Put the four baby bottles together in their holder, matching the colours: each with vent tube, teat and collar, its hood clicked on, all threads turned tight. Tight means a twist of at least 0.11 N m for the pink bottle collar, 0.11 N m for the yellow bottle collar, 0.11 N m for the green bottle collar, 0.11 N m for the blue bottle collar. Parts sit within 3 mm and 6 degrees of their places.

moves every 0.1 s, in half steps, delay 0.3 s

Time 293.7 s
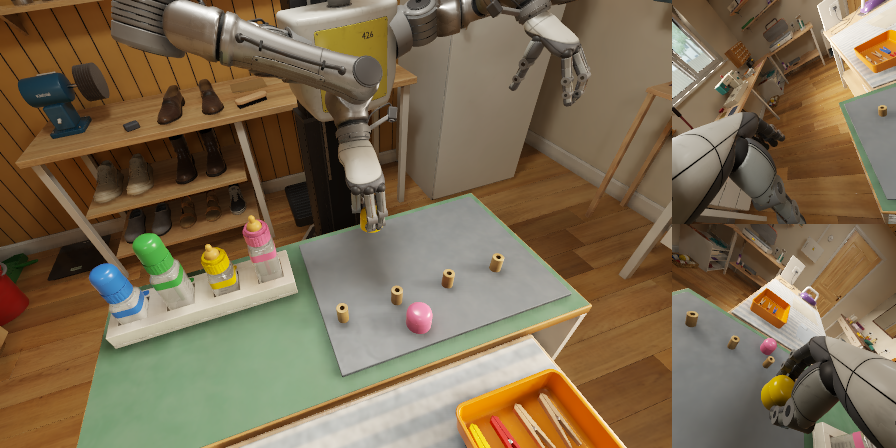C542 R505611382498600493515494401037t514524634i526577635m507577635r489545561e428522402 L603581439500600500432500574103t509510633i525388635m507387635r489387631e647544523

R411440479494516503500t500511498
R409442482494518501500t500511498
R407444480494518501500t500511498
R407446480492516501500t500511498e429506556
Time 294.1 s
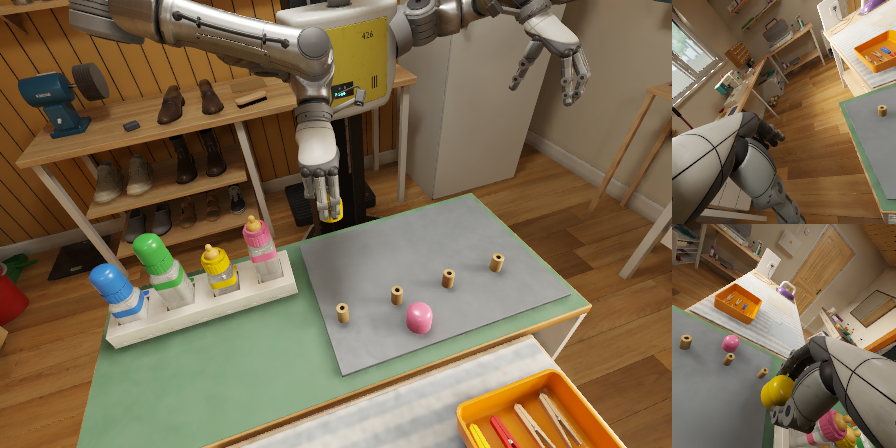C542 R483597376497599489500489401037t514524634i526577635m507577635r489547560e403518414 L603581439500600500433500574103t509510633i525388635m507387635r489387631e647544523

R407452480492516501500t500511498
R404458478494516501500t500511498
R400468477494518501500t500511498
R398482477492518501500t500511498
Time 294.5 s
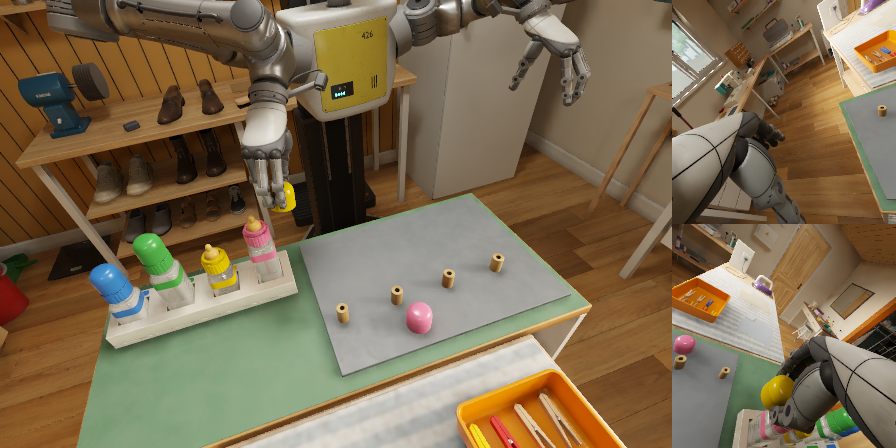C542 R466587372496599485490484402037t514524634i526577635m507577635r489547560e390519424 L603581439500600500433500574103t509510633i525388635m507387635r489387631e647544523

R404506478492516501500t500511498
R415532483492516501500t500511498
R440558490494514499500t500511498
R467574494494512499500t500511498
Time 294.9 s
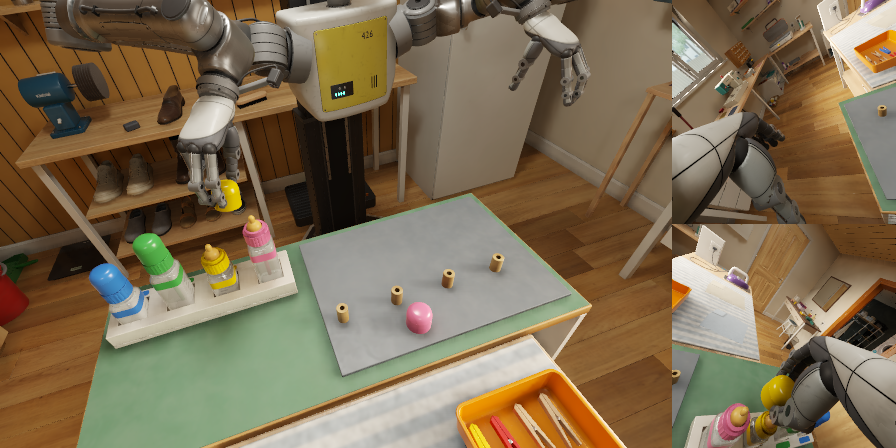C542 R441582366493598480476479405037t514524634i526577635m507577635r489547560e373528439 L603581439500600500433500574103t509510633i525388635m507387635r489387631e647544523

R486564498496508501500t500511498
R496540501t500511498
R501518504t500509498m500496499
Rt500507499i499496500m500497499
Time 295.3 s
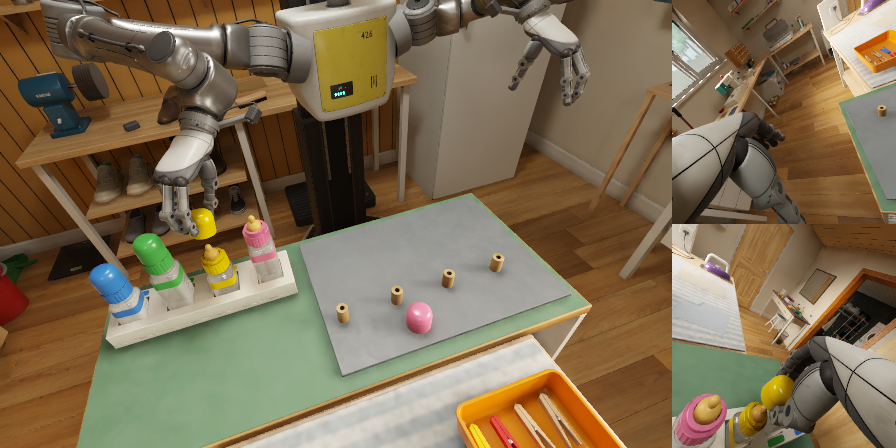C542 R432596364492597477468476408037t514524634i526577635m507577635r489547560e370531440 L603581439500600500432500574103t509510633i525388635m507387635r489387631e647544523

Rt500507499
Rt500507499
Rt500507499
Rt500508499
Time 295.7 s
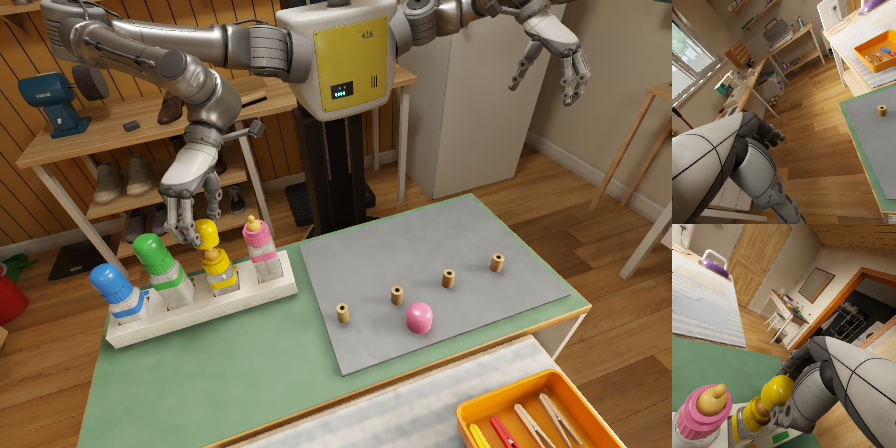C542 R432599364492597477467476409037t514524634i526578635m507577635r489547560e371531440 L603581439500600500433500574103t509510633i525388635m507387635r489387631e647544523

R503498504t500508499
Rt500508499
R502496502t500508499
Rt500508499
Rt500508499
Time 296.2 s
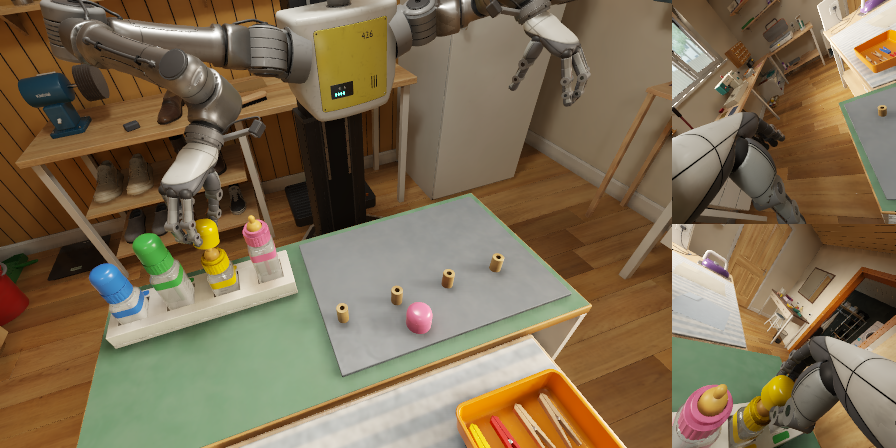C542 R432599364492597477467476409038t514523634i526577636m507577635r489547560e371531440 L603581439500600500432500574103t509510633i525388635m507387635r489387631e647544523

R501498504t500508498
R499512504t500508498
R495534507499500496500t500508499
R495540507t500508499
R497530504500498498500t500508499
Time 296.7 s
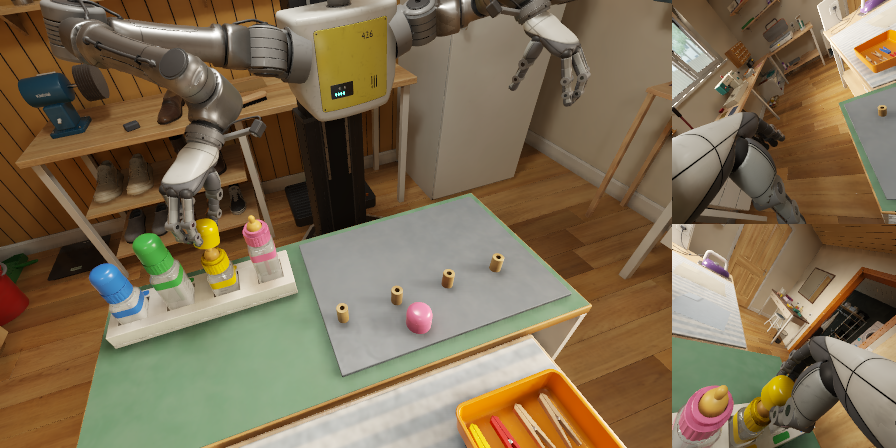C542 R433599364492597477467476409038t514523634i526578636m507577635r489547560e371531439 L603581439500600500432500574103t509510633i525388635m507387635r489387631e647544523

R500516500t500508499
R497506496500500500500t500508499
R497502492508500497500t500508499
R495504491523500491500t500509499
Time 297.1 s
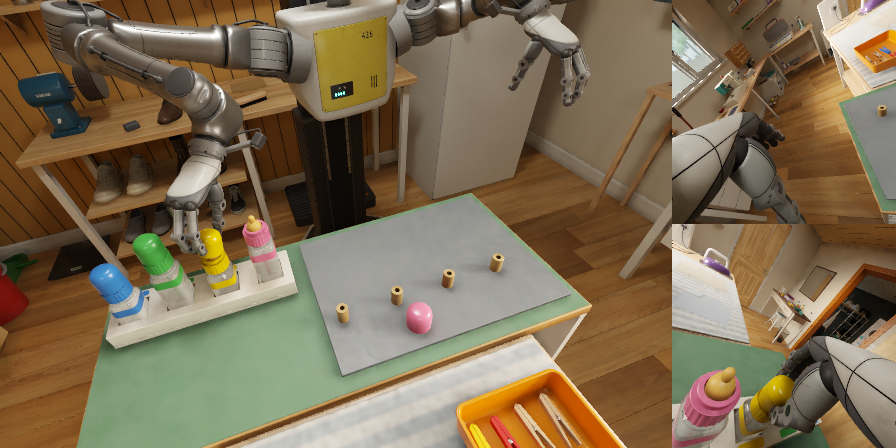C542 R432606364494597477468477408038t514523634i526578636m507577635r489547560e371532439 L603581439500600500432500574103t509510633i525388635m507387635r489387631e647544523

R495506493531500488500t500509498
R495506495529500490500t500509498
R497504496519500493500t500510498
R500502500t500511498i499494498m499495499
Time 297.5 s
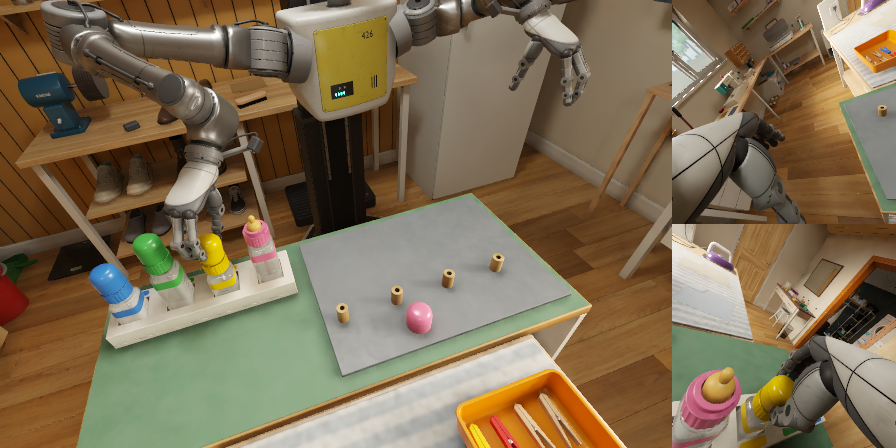C542 R431608363498599488467488406039t514523634i526578636m507577635r489547560e371532438 L603581439500600500433500574103t509510633i525388635m507387635r489387631e647544523

Rt500512498
R501502504500500500500t500512498m500495499
Rt500512498
Rt500512498
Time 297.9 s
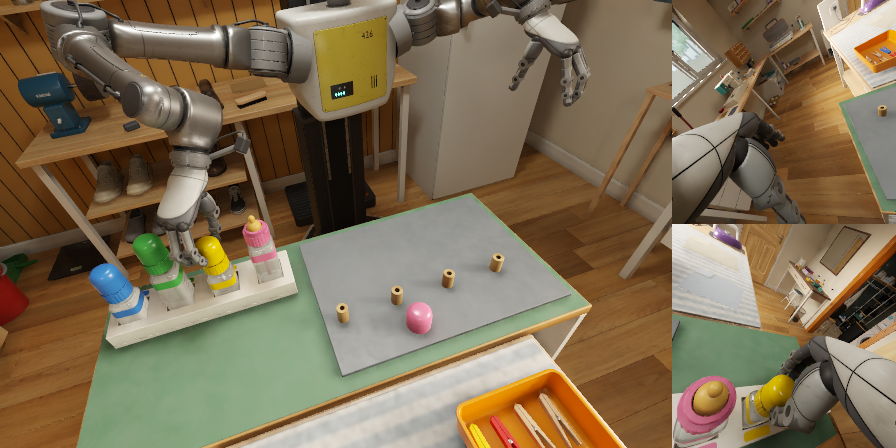C542 R431609362502600500467501406038t514523634i526578635m507577635r489547560e372532437 L603581439500600500432500574103t509510633i525388635m507387635r489387631e647544523

Rt500506499i500497500m500498500
Rt500501500i500500501m499500500
Rt500499500i500501500
Rm500501500
Rt500499500i500501499
Rt500499500i500501500m500502500
Rt500498500i500502500m500502500
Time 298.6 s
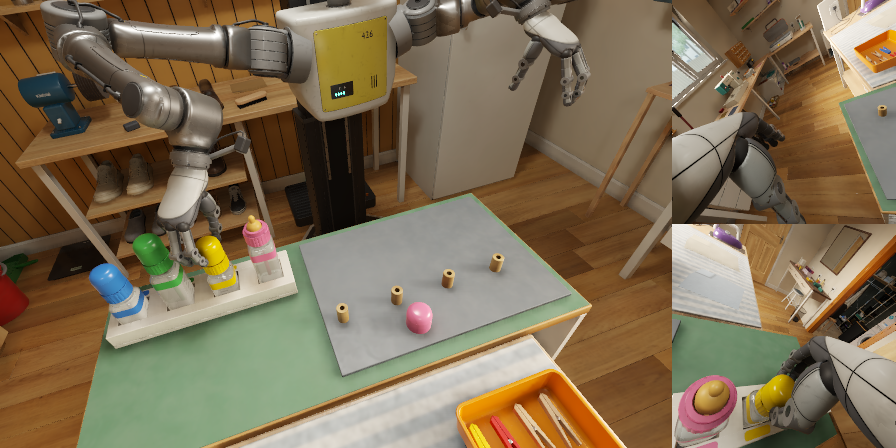C542 R431609362502600500467501406041t514522634i526579636m506578635r489547560e372532437 L603581439500600500432500574103t509510633i525388635m507387635r489387631e647544523

hold
R500492502m500502500r500498504
R500484502t500499500i500501500r500499505
R503472504r500499506
R504458503500500502500r500499506
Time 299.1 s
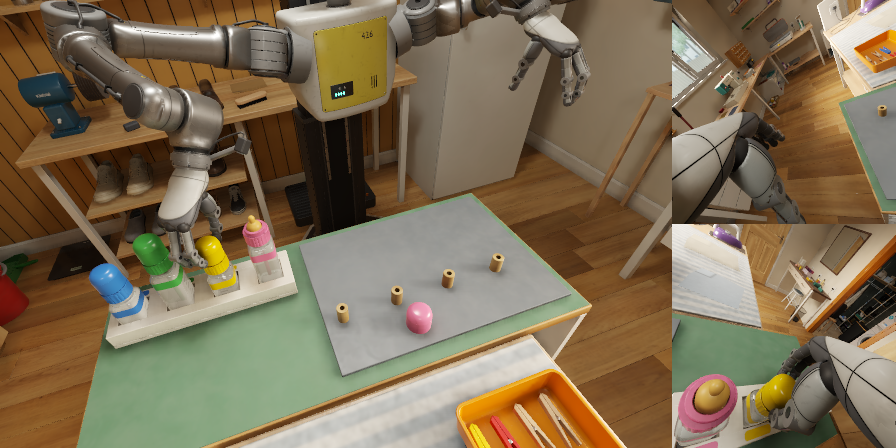C542 R431609362502600500467501406045t514520634i526581635m506581635r489547560e372532437 L603581439500600500433500574103t509510633i525388635m507387635r489387631e647544523

R504456503499500504500t501504500i500497500m501496500r500498506
R504466503t501505500i500496500m501495500
R503480504t501505500i500496500m500495500
Rt501504500i500496500m500495500
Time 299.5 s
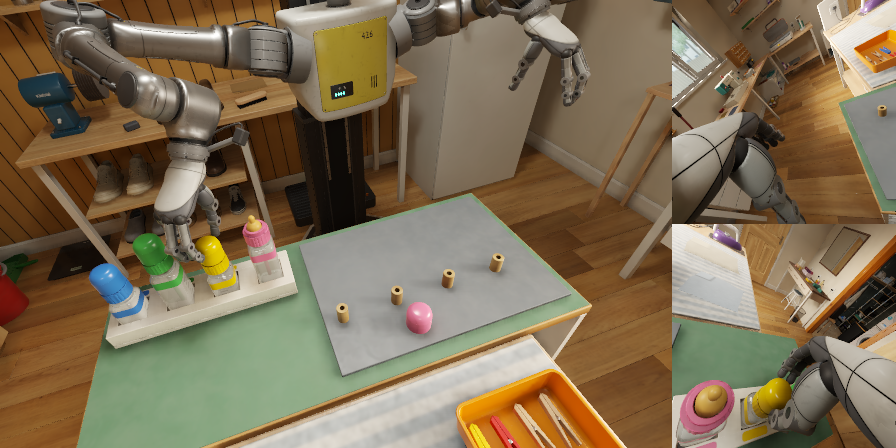C542 R432604362502600500467501406047t513519634i526582635m506582635r489545567e371532438 L603581439500600500432500574103t509510633i525388635m507387635r489387631e647544523

Rt501504500i500496500
R502498502i500496500m500496500
Rt501503500i500496500m500495500
Rt501503500i500496500m500495500
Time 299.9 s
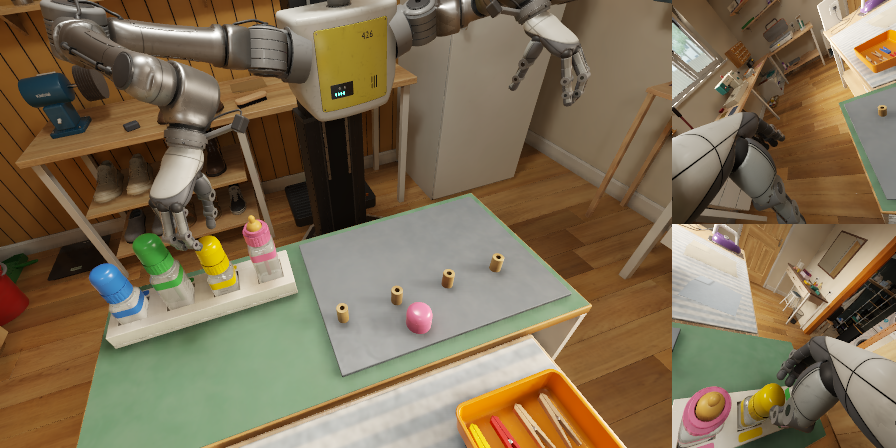C542 R432599363500600499467500406036t514525634i526577635m507576635r489543571e371531439 L603581439500600500432500574103t509510633i525388635m507387635r489387631e647544523

Rt501504500i500496500
Ri500497500
Rt500501500i499500500m500499500
Rt500505499i500498500m500497499r500500498
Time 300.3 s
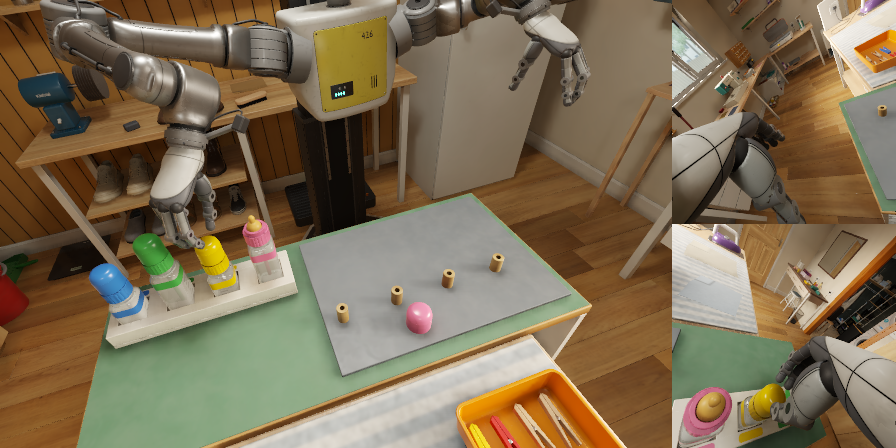C542 R432599363500600499467500406026t515529634i526572635m507570635r489543571e371531439 L603581439500600500432500574103t509510633i525388635m507387635r489387631e647544523

Rt500501500i500499500m500501500r500500501
Rt500502500m500499500r500500501
R500506502t500499501m500502501
R500514502t500501500m500499500
R498518502t500499500m500501500e511494491
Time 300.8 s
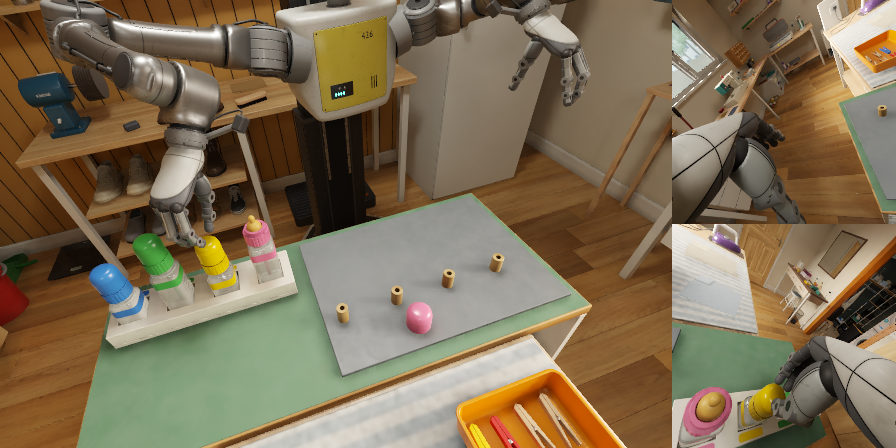C542 R432599363500600499467500406018t516533634i525569635m507567635r489543570e371531439 L603581439500600500433500574103t509510633i525388635m507387635r489387631e647544523

R499522504
R501526504m500503502
R499532504t500501500i500501500m500505503
Rt500505499i500499500m500502503r500500499
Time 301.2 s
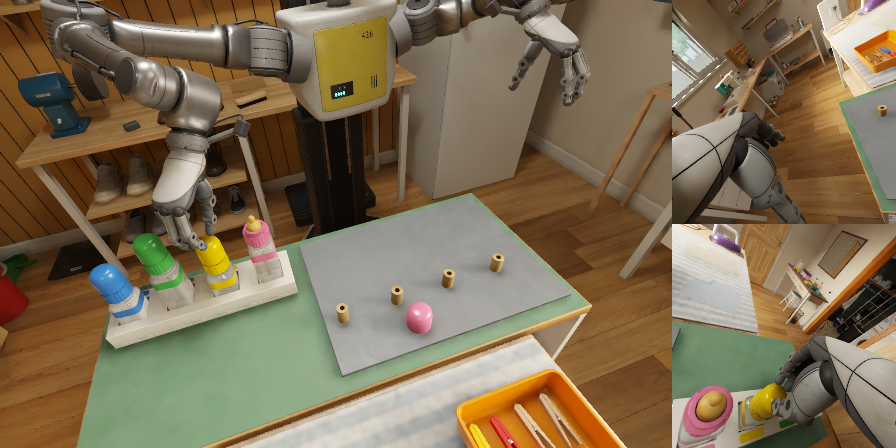C542 R432601362500600499467499406018t516533634i525569635m507566633r489543572e372531438 L603581439500600500432500574103t509510633i525388635m507387635r489387631e647544523

R497526504t500507498i500497499m500501503r500500497
R497516504t500506499
R497504504t500506499i500498500r500500497
R499492504t500503499i500501500m500502503r500500499
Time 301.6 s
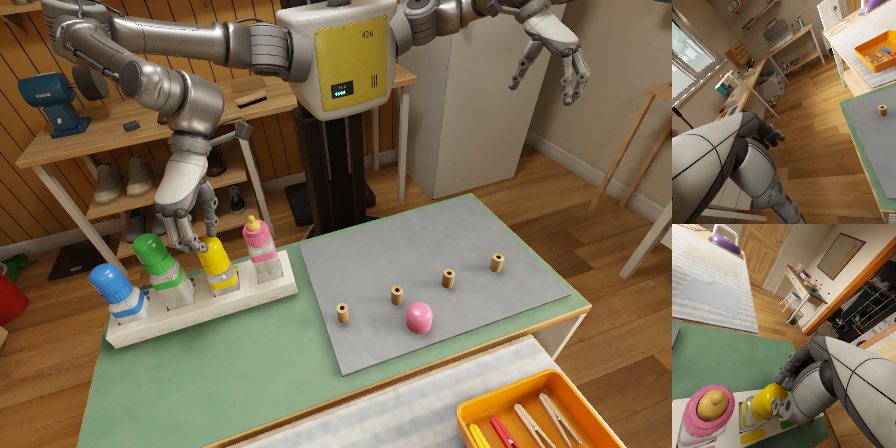C542 R432602362500600498467498406018t516533634i525569635m507567631r489543571e372530438 L603581440500600500432500574103t509510633i525388635m507387635r489387631e647544523

R499484504t499498500i500504501m500503503r500500502
R499486504t498490501i500509501m500508502r500500503
R501490504t498486501i500511501m500510501r500500503
Rt498487500i500511500m500511500
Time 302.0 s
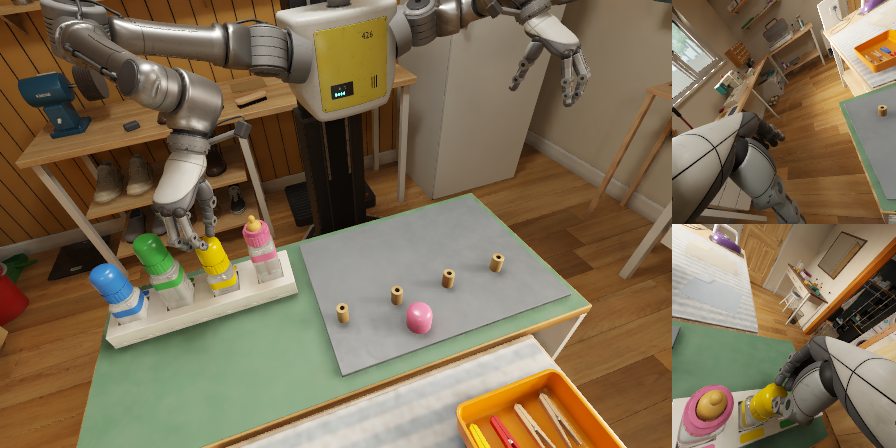C542 R432601362500600499467499406015t516537633i526567635m507568634r489544568e372531438 L603581439500600500432500574103t509510633i525388635m507387635r489387631e647544523

Rt499492500
hold
hold
Rt500499500
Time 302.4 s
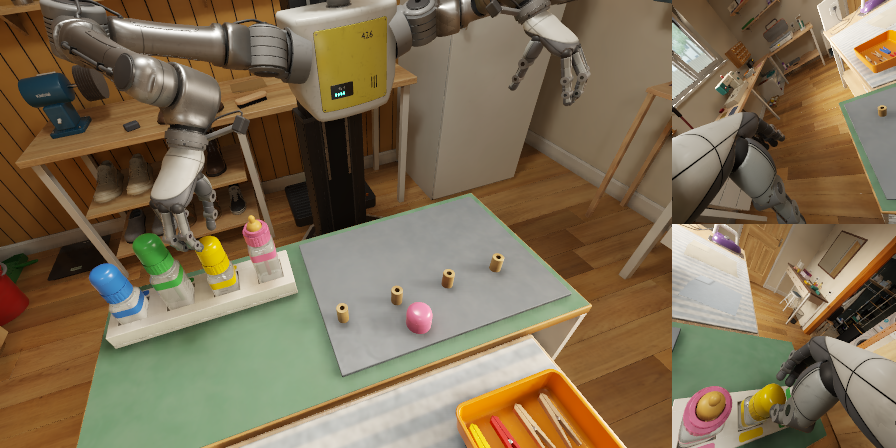C542 R432600363500600499467500406042t514522634i526580636m507580635r489543571e372530439 L603581439500600500432500574103t509510633i525388635m507387635r489387631e647544523

Rt500499500i500501500m500501500
R501506504t500498500
R500516502i500501500m500501500
R500530502i500501500
R501538504
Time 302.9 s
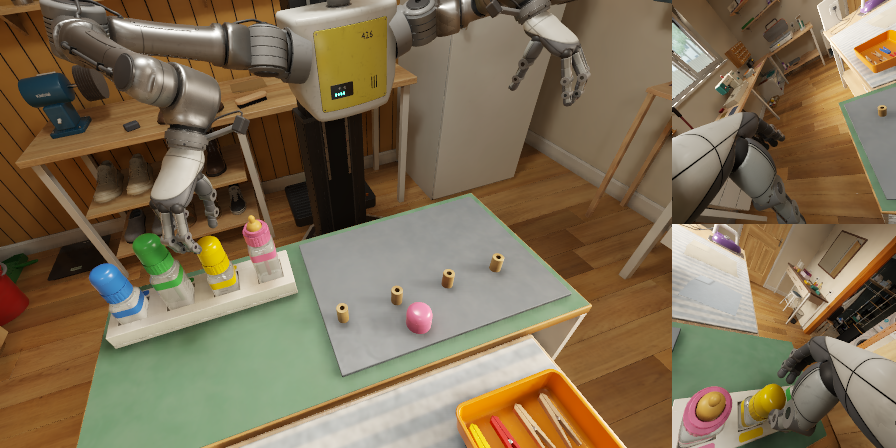C542 R432600363500600500467500406048t513519634i526583635m507583635r489543571e372530439 L603581439500600500433500574103t509510633i525388635m507387635r489387631e647544523

R501534504
R500522502
hold
R501500504
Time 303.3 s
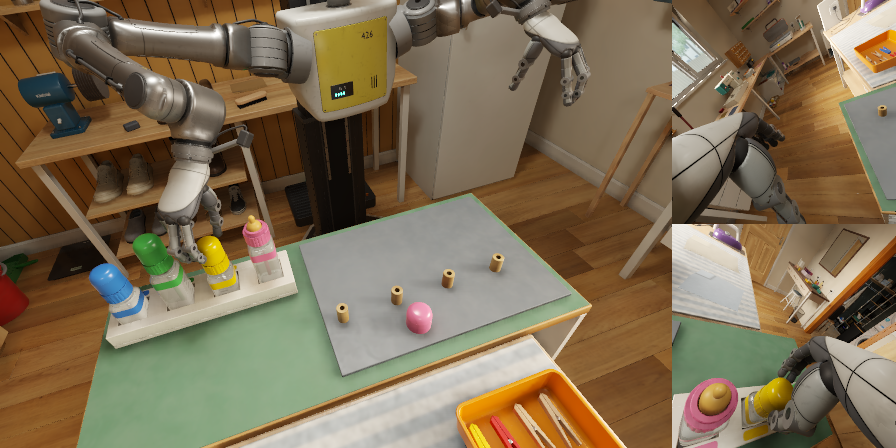C542 R432608363500600500467500406049t513518634i526584635m507583635r489543571e373531437 L603581439500600500432500574103t509510633i525388635m507387635r489387631e647544523

hold
Rt501503500i500496500m500497500
Rt501505500i500495500m500495500
Ri500495500
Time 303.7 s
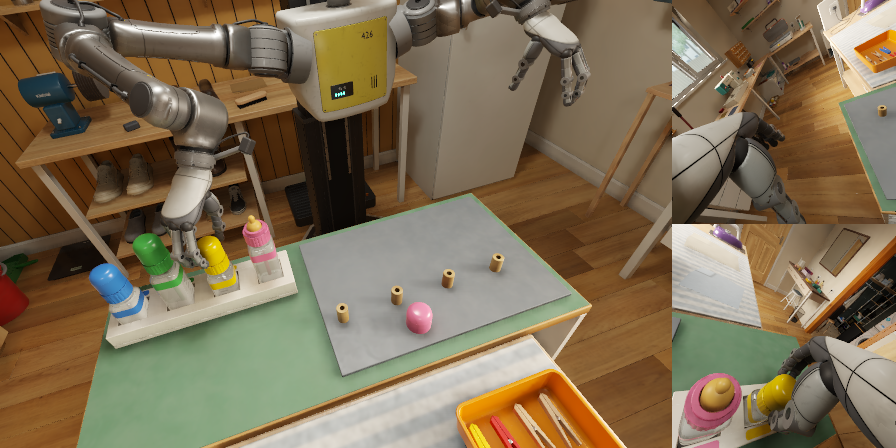C542 R432609363500600500467500406049t513518634i526584635m507583635r489543571e373531436 L603581439500600500433500574103t509510633i525388635m507387635r489387631e647544523

Rt501504500i500495500m500495500
Rt500501500i500499500m500499500
Rt500505499i500498499m500498499r500500499
Rt501510498i499497499m500497499r500500497
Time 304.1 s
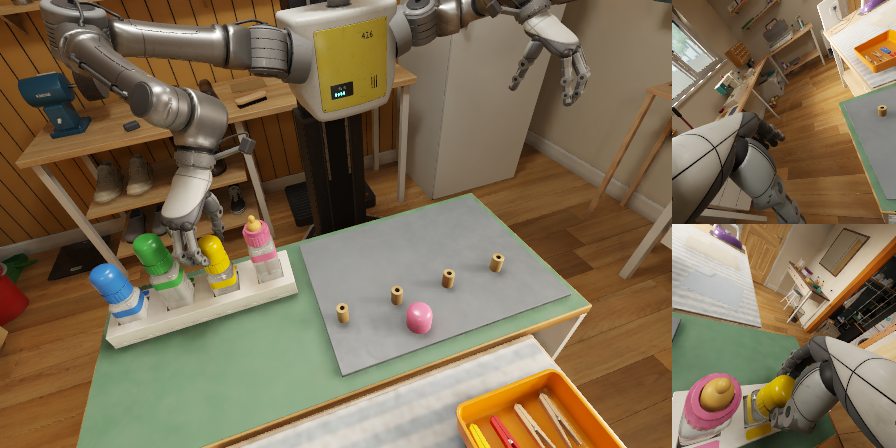C542 R432609363500600499467500406041t514522634i526578636m507579635r489543571e373531436 L603581439500600500432500574103t509510633i525388635m507387635r489387631e647544523

Rt501511498i499495499m500496499
R500494502t501511498i499494499m500494498r500500497
R500488502t500510498r500500497
R500488502t500510498r500500497
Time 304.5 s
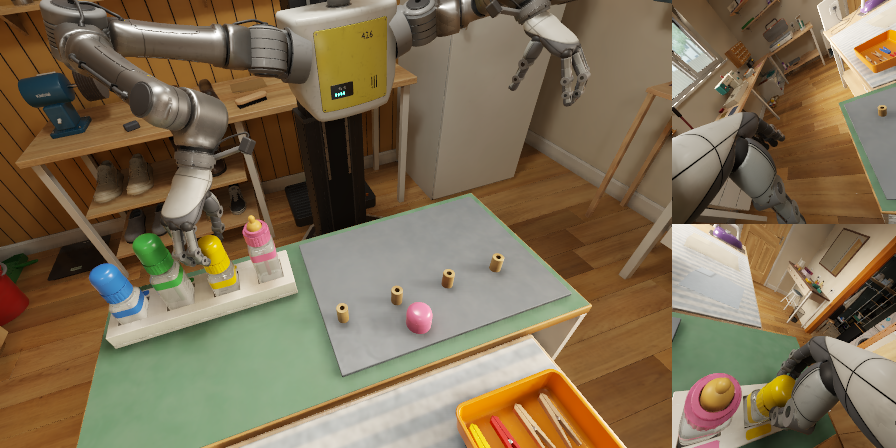C542 R432609363500600500467500406039t514523634i526578635m507579635r489544569e373531436 L603581439500600500432500574103t509510633i525388635m507387635r489387631e647544523

Rt500510498m500495499r500500497
R501496504t500510498r500501497
Rt500510498r500501497
Rt500510499r500501497
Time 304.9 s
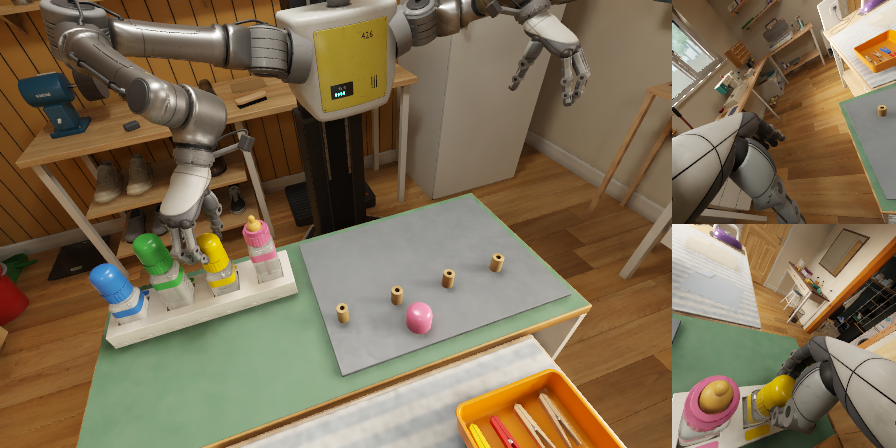C542 R432608363500600499467500406039t514523634i525578635m507578635r489544565e373531437 L603581439500600500433500574103t509510633i525388635m507387635r489387631e647544523

Rt500510499
R500498502t500511498r500501498
R500500502t500511498
R500504502t500511498r500502499
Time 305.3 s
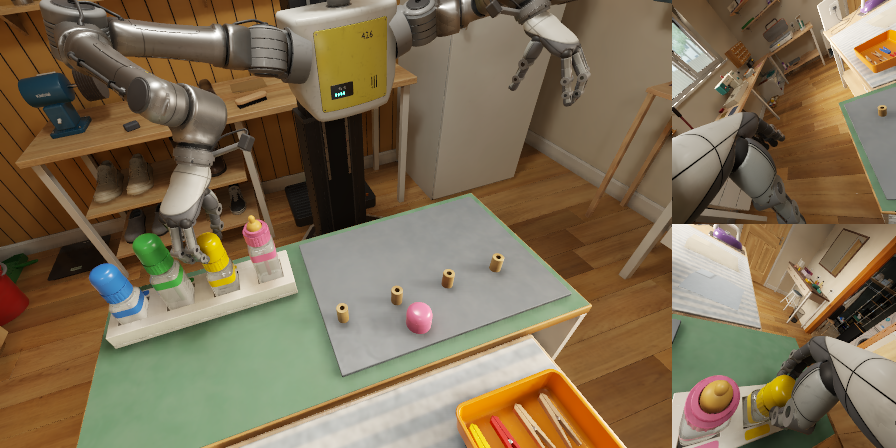C542 R432608363500600499467500406039t514523634i525578635m507578635r489545562e372531437 L603581439500600500432500574103t509510633i525388635m507387635r489387631e647544523

R500504502t500510498
R500504502t500508498i500496499m500496499
Rt500503500i500499500m500499500r500499500
R501496504t500499500i500501500m500501500
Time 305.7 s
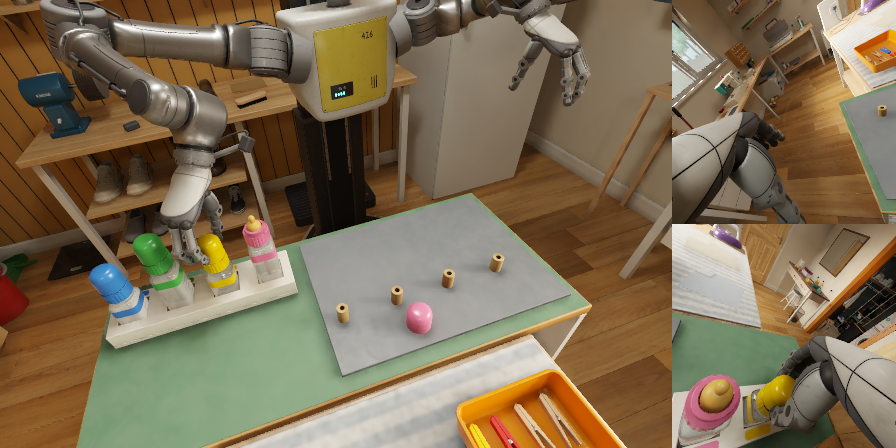C542 R432609363500600500467500406039t514523634i525578635m507578635r489547560e373531437 L603581439500600500432500574103t509510633i525388635m507387635r489387631e647544523

hold
Ri500501500m500501500
Rt500499500i500501500m500501500
R500496502t500497500i500503500m500503500
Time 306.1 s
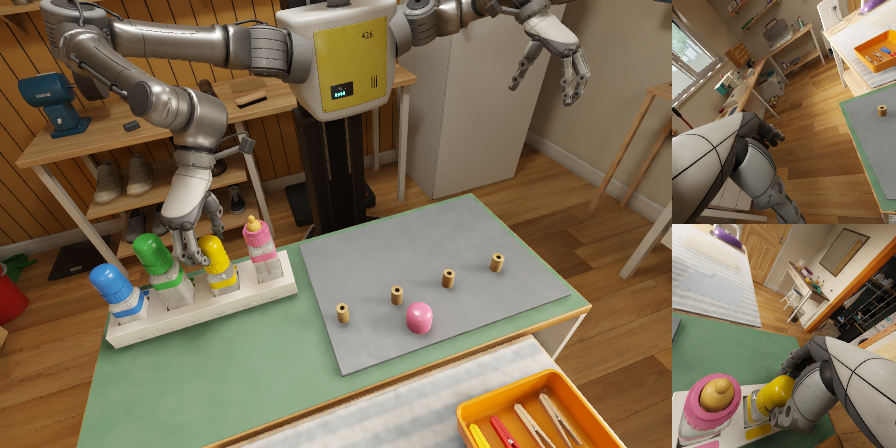C542 R432609363500600500467500406041t514522634i526579635m507579635r489546560e373531436 L603581439500600500432500574103t509510633i525388635m507387635r489387631e647544523

R500484502t499495500i500505500m500505500r500499503
R502466502i500505500r500498506
R512440500500498500500m500503500r500497507
R526420497500496500500r500499506
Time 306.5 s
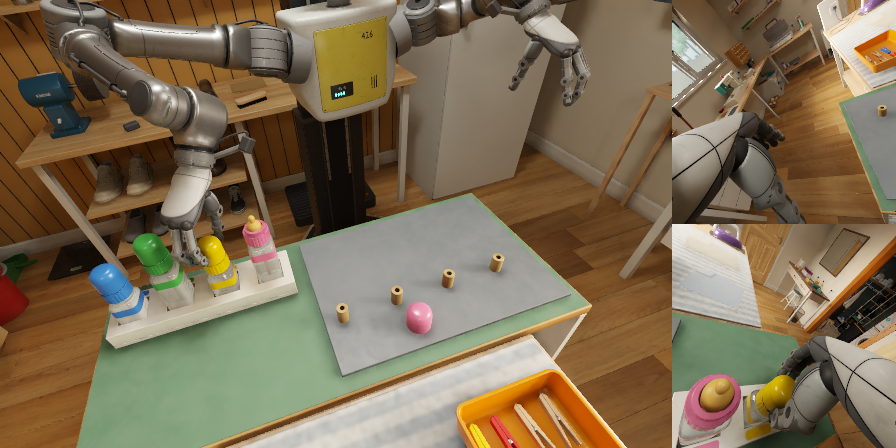C542 R432608363500600499467500406048t513519634i526582635m507583635r489545561e372531437 L603581439500600500432500574103t509510633i525388635m507387635r489387631e647544523

R549422491500494502500r500500505
R575436484500492502500t500499500i500501500m500501500e548464453
R594464480500492500500t500498500i500502500m500502500r500500502e567458441
R602488479500492500500
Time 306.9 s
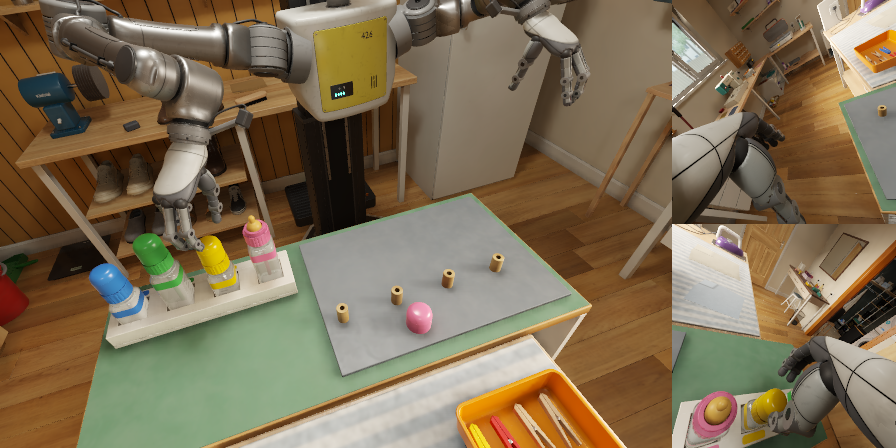C542 R438593362500600499469499405053t513516634i526585635m507586635r489543569e374529436 L603581439500600500432500574103t509510633i525388635m507387635r489387631e647544523

R604506478500492500500
R602518479500494500500t500499500
R600526479500494498500
R598532479498492498500
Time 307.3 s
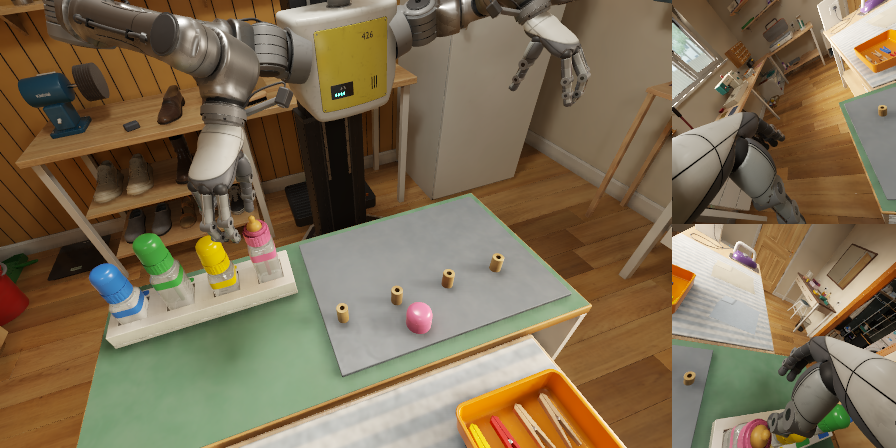C542 R456589357499600500474500403056t513515634i526587635m507587635r489543571e385522426 L603581439500600500432500574103t509510633i525388635m507387635r489387631e647544523

R596538479498492498500
R596540479498492498500e594506449
R594542480500492498500
R592544480500492500500
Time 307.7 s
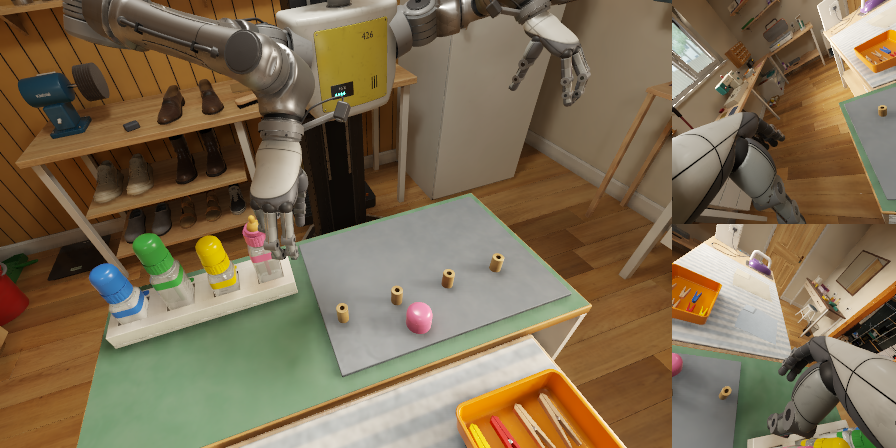C542 R481597351500600500480500402057t513514634i526587635m507588635r489543571e409520410 L603581439500600500432500574103t509510633i525388635m507387635r489387631e647544523

R592546480498492500500
R592546480498492498500
R592546480498492498500
R588550478498492498500
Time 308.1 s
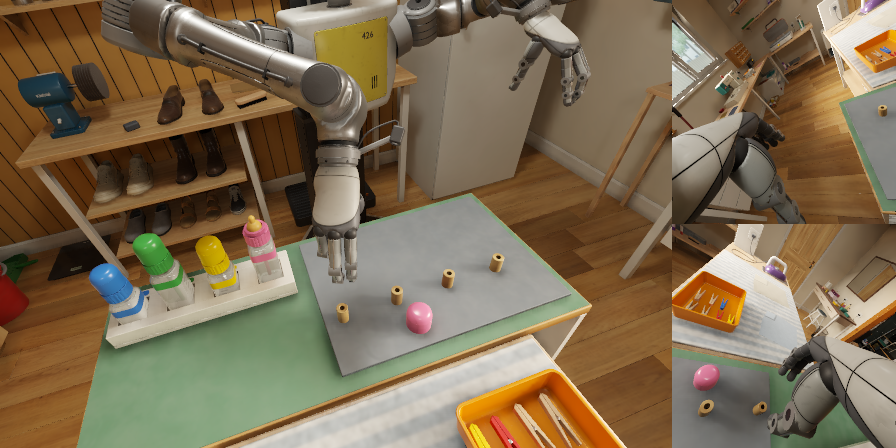C542 R499605347499600501485501401057t513514634i526587635m507588635r489543571e424522403 L603581439500600500432500574103t509510633i525388635m507387635r489387631e647544523

R578556482498494498500
R564558483498494498500
R537550491
R512534496
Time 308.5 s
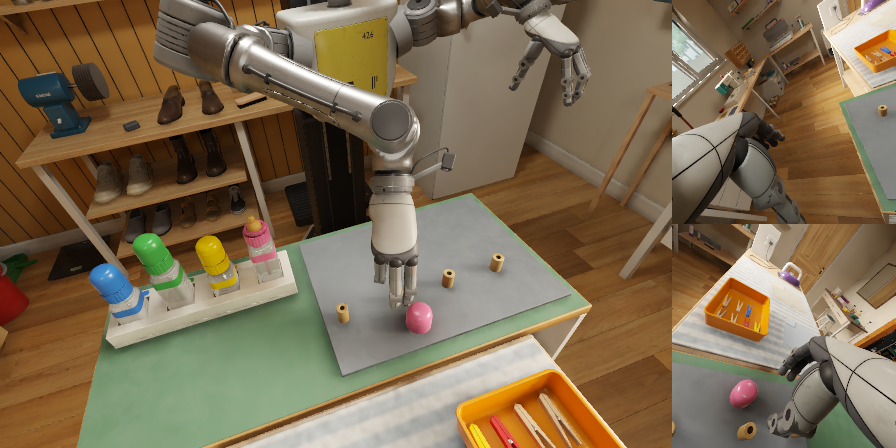C542 R519616342499600501491500400057t513514634i526587635m507588635r489543571e443530396 L603581439500600500432500574103t509510633i525388635m507387635r489387631e647544523

R498516498
hold
hold
hold
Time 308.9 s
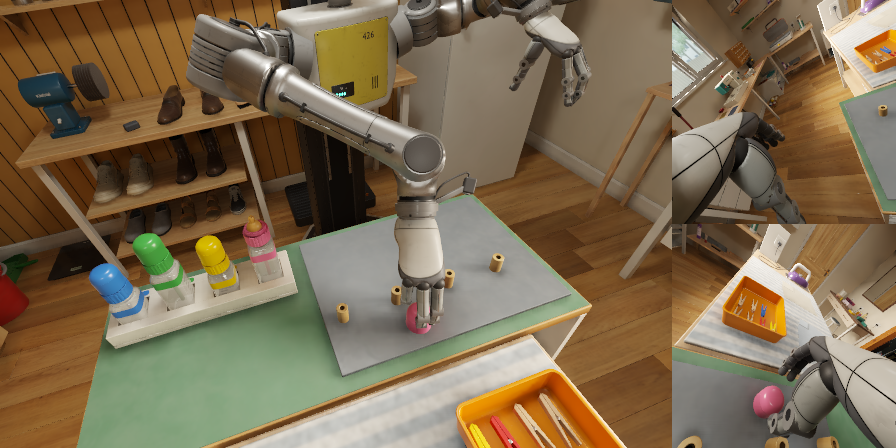C542 R527626341499600500493500400057t513514634i526587635m507588635r489543571e453538394 L603581439500600500433500574103t509510633i525388635m507387635r489387631e647544523

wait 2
R496498503
R494498501
R496498501
hold
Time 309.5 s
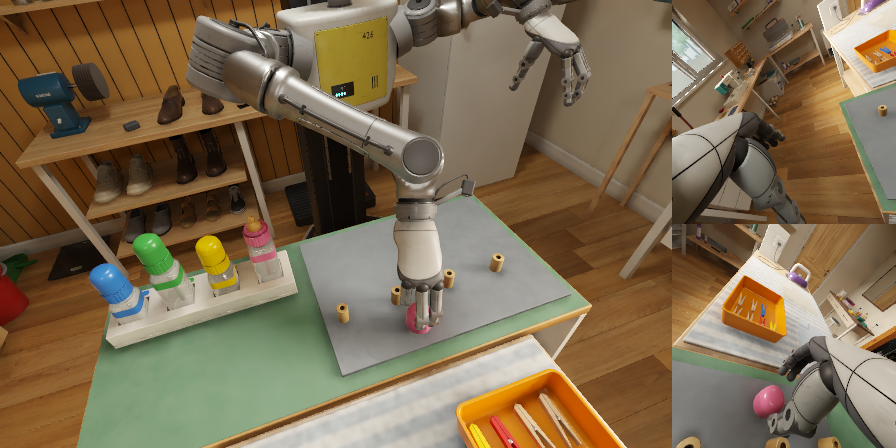C542 R526626340500600500493500400057t513514634i526587635m507588635r489543571e453538394 L603581439500600500432500574103t509510633i525388635m507387635r489387631e647544523

hold
R498508502
R496518503t500502500i500498500m500498500
R496534501t501505500i500495500m500495500e514520496
R498542500t501509500i500491500m500492500e516524496
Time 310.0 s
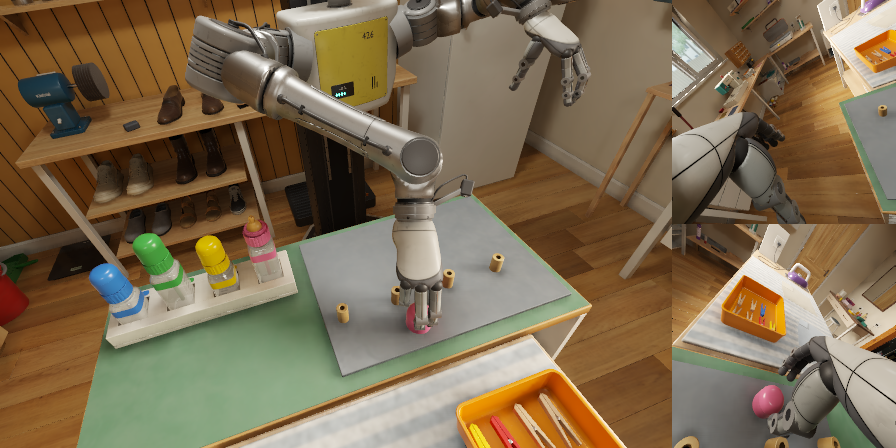C542 R526626340500600500493500400057t513514634i526587635m507588635r489543571e453539394 L603581439500600500432500574103t509510633i525388635m507387635r489387631e647544523

R498538502t502510500i500493500m500490500e514524496
R498526502t501504500i500495500m500495500
Rt500499500i499500500m500500499
R496502503t500503499i499498499m500499499r500500499
